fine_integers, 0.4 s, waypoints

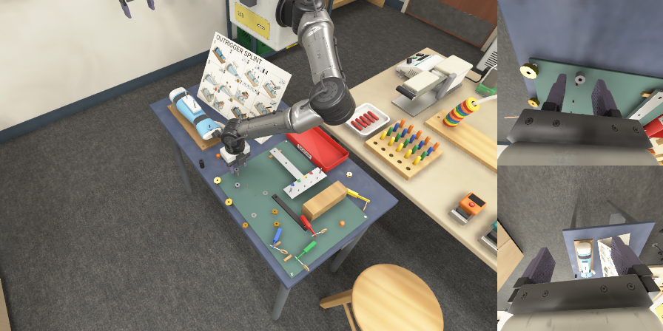R 380 -360 340, 0 0 -100, -100 -1 0, 94. L 436 328 42, 0 0 -100, -100 8 0, 44. Base. Camera 817 871 927, -38 -46 -80, -77 64 -1
37986,-35961,34050,-22332,22088,-8,9400,43591,32786,4196,21236,-23121,-1,4438,0,0,0

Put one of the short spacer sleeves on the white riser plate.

37962,-35955,34019,-22332,22087,-7,9400,43561,32805,1579,21463,-22976,-36,3038,-51,4,0
